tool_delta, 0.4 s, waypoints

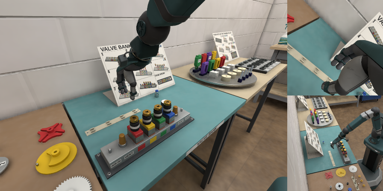R -60 217 424, 0 100 0, -62 0 78, 43, tips 15 19 124, 21 76 125, 4 78 125. Base. Camera 360, -1 47 88, 100 2 0

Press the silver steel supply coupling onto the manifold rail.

R415551499499499516492t500504499i500495500m500495500 B499500500
